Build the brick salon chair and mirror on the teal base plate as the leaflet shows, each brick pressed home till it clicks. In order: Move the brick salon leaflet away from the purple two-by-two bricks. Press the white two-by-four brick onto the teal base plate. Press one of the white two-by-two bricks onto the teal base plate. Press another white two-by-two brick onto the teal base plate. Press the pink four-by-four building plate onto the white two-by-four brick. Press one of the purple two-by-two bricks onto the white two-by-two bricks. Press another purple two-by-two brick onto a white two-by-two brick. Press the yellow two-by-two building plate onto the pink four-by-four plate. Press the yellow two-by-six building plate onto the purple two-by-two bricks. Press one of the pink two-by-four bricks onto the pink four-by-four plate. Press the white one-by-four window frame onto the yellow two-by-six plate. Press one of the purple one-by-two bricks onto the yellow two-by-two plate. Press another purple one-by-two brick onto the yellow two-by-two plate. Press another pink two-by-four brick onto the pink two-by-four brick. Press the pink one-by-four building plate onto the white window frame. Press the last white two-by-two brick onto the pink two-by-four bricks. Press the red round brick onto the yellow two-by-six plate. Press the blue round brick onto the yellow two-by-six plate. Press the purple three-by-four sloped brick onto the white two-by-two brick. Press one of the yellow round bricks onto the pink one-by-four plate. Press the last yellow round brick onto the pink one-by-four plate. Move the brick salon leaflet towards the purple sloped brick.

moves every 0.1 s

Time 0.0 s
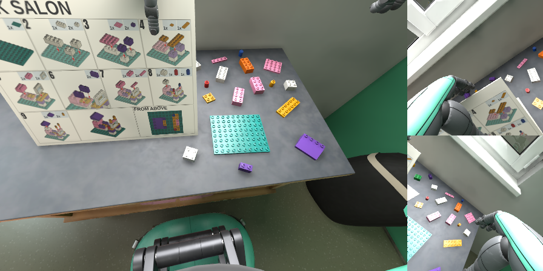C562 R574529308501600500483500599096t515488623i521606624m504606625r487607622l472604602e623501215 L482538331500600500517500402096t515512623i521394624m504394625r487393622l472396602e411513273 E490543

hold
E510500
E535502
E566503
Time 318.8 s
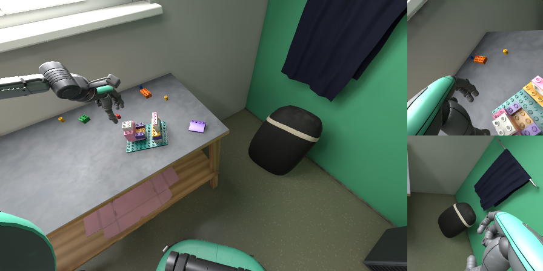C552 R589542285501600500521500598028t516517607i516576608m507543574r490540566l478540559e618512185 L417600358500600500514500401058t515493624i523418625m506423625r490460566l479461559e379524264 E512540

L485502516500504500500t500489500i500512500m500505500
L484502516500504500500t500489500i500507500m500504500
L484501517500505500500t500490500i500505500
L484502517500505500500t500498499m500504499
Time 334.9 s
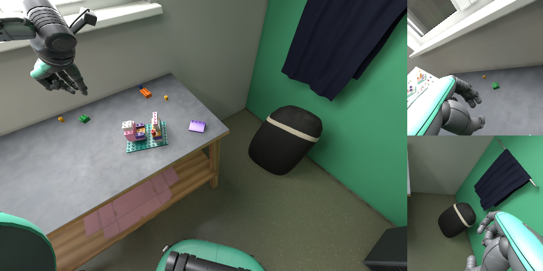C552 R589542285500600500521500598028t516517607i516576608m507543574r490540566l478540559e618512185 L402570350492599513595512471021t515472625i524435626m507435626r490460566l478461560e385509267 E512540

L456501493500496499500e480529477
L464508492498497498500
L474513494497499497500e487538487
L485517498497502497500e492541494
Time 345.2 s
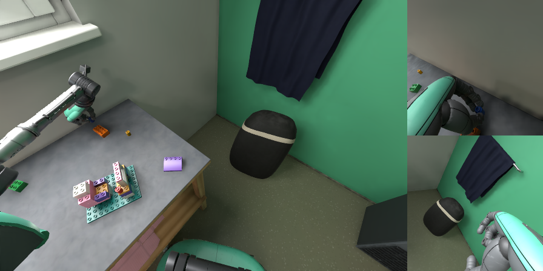C552 R589542285501600500521500598028t516517607i516576608m507543574r490540566l478540559e618513185 L376616367494596526598501522008t515466624i524444626m507444625r490459557l478459551e394566276 E512540

L521478489500524499500t502486496r500499499
L523480489500526499500r499498499
L524483489499526499500
L524489490499524500500i498510496m499506497
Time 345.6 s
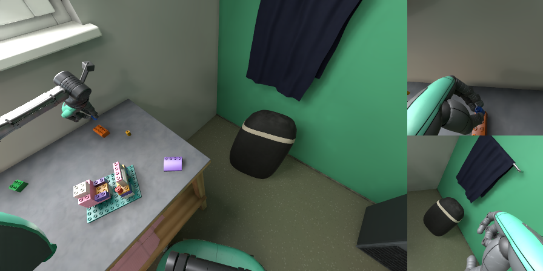C552 R589542285500600500521500598028t516517607i516576608m507543574r490540566l478540559e618513185 L387608362504597526599501484007t515466624i524443626m507444625r490457556l478458551e383557266 E512540

L518502492500518500500
L511512495500511499500
L505511498
hold
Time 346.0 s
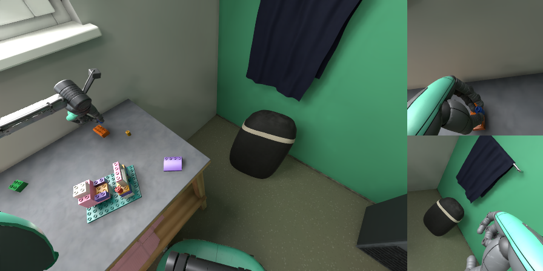C552 R589542285501600500521500598028t516517607i516576608m507543574r490540566l478540559e618513185 L391612360507597525596500470007t514466624i525444626m506444625r489457556l478458551e380552262 E512540

hold
L500499499500500500500
hold
B499500501
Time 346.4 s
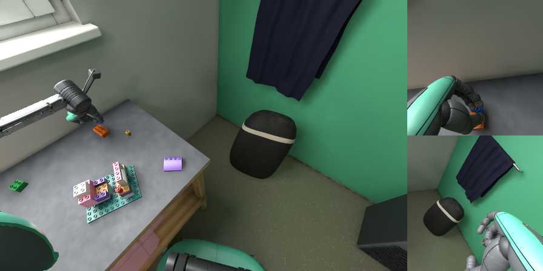C552 R589542285501600500521500598028t516517607i516576608m507543574r490540566l478540559e618513185 L391612360507597525596500470007t514466624i525444626m506444625r489457556l478458551e380552262 E512540

B491501509
B478503524
B463505540
B451507551
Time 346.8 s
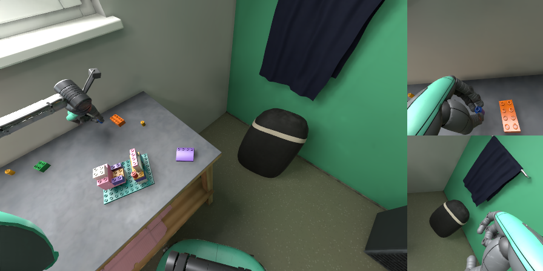C552 R589542285500600500521500598028t516517607i516576608m507543574r490540566l478540559e618513184 L391612360507597525596500470007t514466624i525444626m506444625r489457556l478458551e381552266 E512540

B446507556
B448506555
B455505548
B468504536
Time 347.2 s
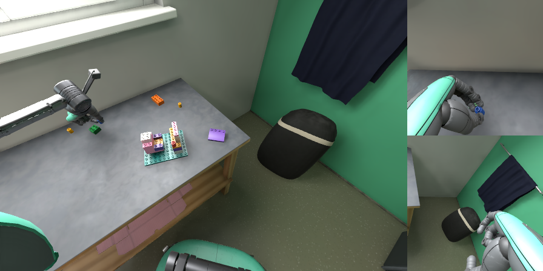C552 R590542285501600500521499598028t516517607i516576608m507543574r490540566l478540559e619513186 L391611360508596525596500470007t514466624i525444626m506444625r489457556l478458551e382552266 E512540

B484502519
hold
hold
hold
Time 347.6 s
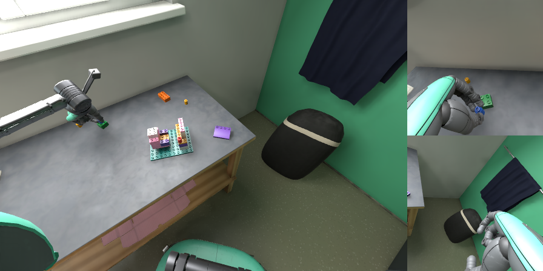C552 R589542285500600500521500598028t516517607i516576608m507543574r490540566l478540559e618513184 L391612360507597525595500470007t514466624i525444626m506444625r489457556l478458551e379552261 E512540

L499499499
Lt504486495i497510496m500505498
hold
hold
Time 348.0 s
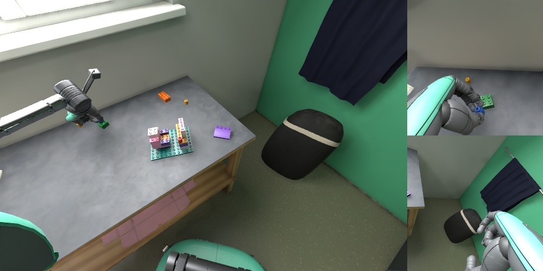C552 R589542285501600500521500598028t516517607i516576608m507543574r490540566l478540559e618513185 L391612360508596525596500470007t515466624i524444626m506444625r489457556l478458551e380552262 E512540

hold
hold
L501499499500501500500
L509498499500505500500
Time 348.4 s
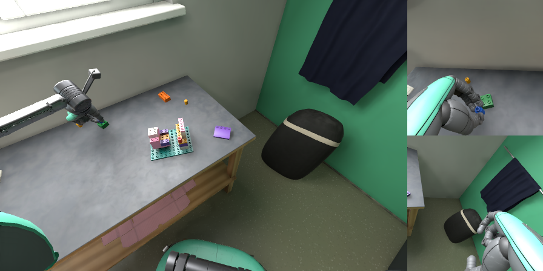C552 R589542285501600500521500598028t516517607i516576608m507543574r490540566l478540559e618513185 L392612360508597525595500469007t515466624i524444626m506444625r489457556l478458551e380552262 E512540

L518498499500510500500t502486496m500504498
L528497498500516500500
L534496497500520500500
L538495497500523499500
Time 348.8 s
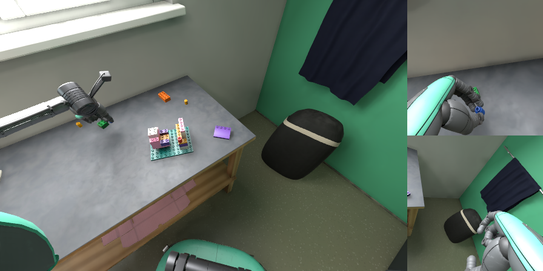C552 R589542285501600500521500598028t516517607i516576608m507543574r490540566l478540559e618513185 L405610359513597522584501446007t515466624i524444626m506444625r489457556l478458551e379549261 E512540

L540495497500524499500
L540494497500524500500
L540495497500524500500
L541495498500524499500
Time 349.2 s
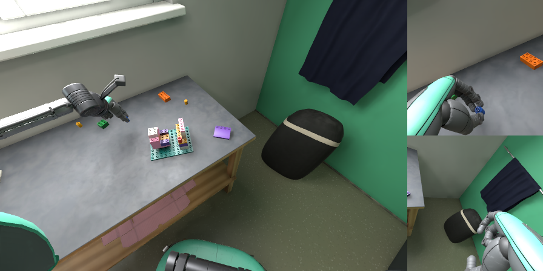C552 R589542285501600500521500598028t516517607i516576608m507543574r490540566l478540559e618513185 L420608358519597517563501423007t515466624i524444626m506444625r489457556l478458551e378548260 E512540

L541495498500524499500
L540495498500524500500
L540495497500524499500
L540495497500524499500
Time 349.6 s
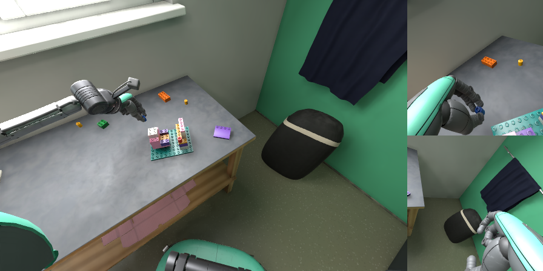C552 R589542285501600500521500598028t516517607i516576608m507543574r490540566l478540559e618513185 L440606356525597507527500404007t515466624i524444626m506444625r489457556l478458551e380552262 E512540

L541495498500524500500
L541495498500524500500
L540496498500523499500
L539498498500523499500
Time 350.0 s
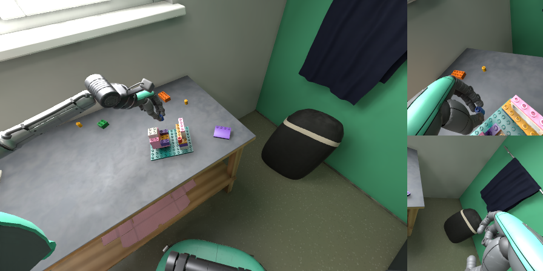C552 R589542285501600500521500598028t516517607i516576608m507543574r490540566l478540559e618513185 L458604355526597498492500400007t515466624i524444626m506444625r489457556l478458551e385560267 E512540

L537501498500522500500
L529507498500516500500
L518513498500510500500
L508510499500505500500
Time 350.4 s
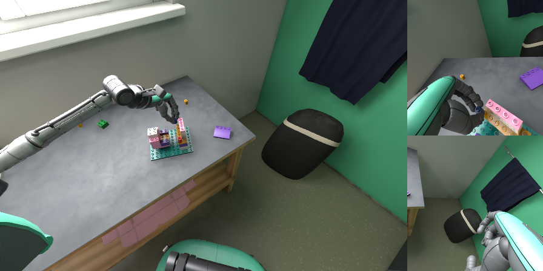C552 R589542285501600500521500598028t516517607i516576608m507543574r490540566l478540559e618513185 L469608354524597492471499404007t515466624i524444626m506444625r489457556l478458551e391567272 E512540

hold
L500499500
hold
L500500500
L501501500501500500500t501486495
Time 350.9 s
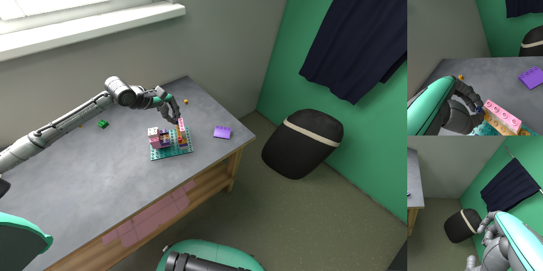C552 R589542285501600500521500598028t516517607i516576608m507543574r490540566l478540559e618513185 L469608354525597492470500405007t515466624i524444626m506444625r489457556l478458551e391567273 E512540

L501503500501500501500
L502504500501500502500e500499502
L502504500501500502500
L501503500
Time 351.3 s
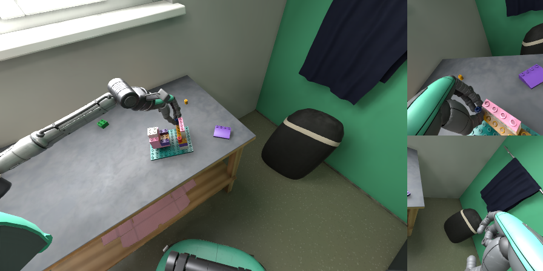C552 R589542285501600500521500598028t516517607i516576608m507543574r490540566l478540559e618513185 L470610354522597494470501405007t514466624i524444626m506444625r489457556l478458551e392567273 E512540

L501504499
L500503499
hold
hold
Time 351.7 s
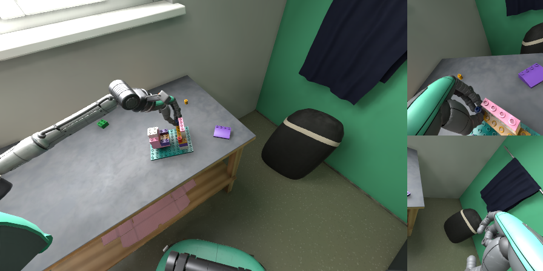C552 R589542285501600500521500598028t516517607i516576608m507543574r490540566l478540559e618513185 L470611354522597494470501405007t514466624i524444626m506444625r489457556l478458551e392567273 E512540

L500500500501500501500t503480494i497514495m500507497
L499501500t504478492i497515494m500508496
L499501499501500501500
L499501498
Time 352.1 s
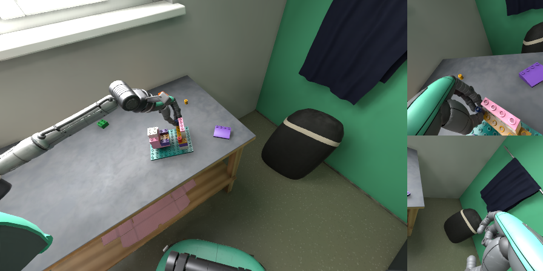C552 R589542285501600500521500598028t516517607i516576608m507543574r490540566l478540559e618513185 L470611354521598495470502405006t514465624i526445626m507444625r489457556l478458551e392567273 E512540

L500501498
L501500498m499509496
L502500499
L502500501
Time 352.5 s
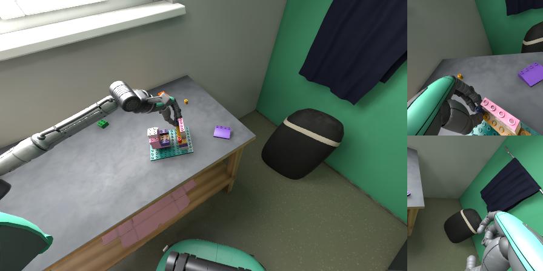C552 R589542285501600500521500598028t516517607i516576608m507543574r490540566l478540559e618513185 L470611353521598495470502405006t514465624i526445626m507444625r489457556l478458551e392567273 E512540

L501500502
L500500502
L499501501
L499501500t505479492i494515494
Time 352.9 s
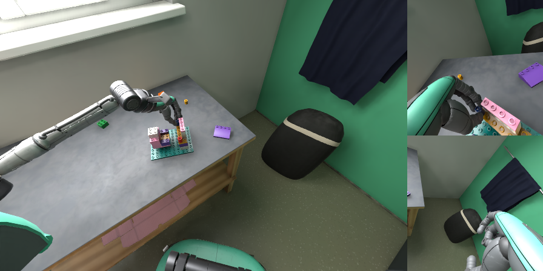C552 R589542285501600500521500598028t516517607i516576608m507543574r490540566l478540559e618513185 L470611354521598495470502405006t514465624i526445626m507444625r489457556l478458551e392568273 E512540

L499503499
L499505499
L500507500
L499508500
